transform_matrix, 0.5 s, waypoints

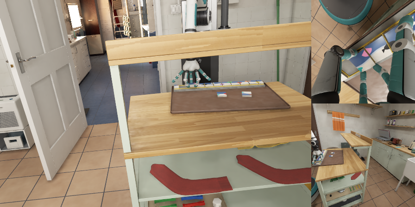R 446 -109 37, 0 0 -100, 100 -3 0, 57, tips 0 -37 146, 110 -36 132, 21 30 146, -21 30 146, -111 -36 131. Base. Camera 1837 -216 496, -92 -8 -38, -5 99 -9
matrix: 0.031 1.000 -0.001 0.446 1.000 -0.031 0.002 -0.109 0.002 -0.001 -1.000 0.037; gripper: 0.057; thumb: 0.000 -0.037 0.146; index: 0.110 -0.036 0.132; middle: 0.021 0.030 0.146; ring: -0.021 0.030 0.146; little: -0.111 -0.036 0.131
base: 0.000 0.000 0.000

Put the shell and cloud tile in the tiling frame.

matrix: 0.031 1.000 0.000 0.446 1.000 -0.031 0.002 -0.110 0.002 0.000 -1.000 0.033; gripper: 0.042; thumb: 0.000 -0.026 0.142; index: 0.112 -0.037 0.131; middle: 0.017 0.022 0.143; ring: -0.016 0.021 0.143
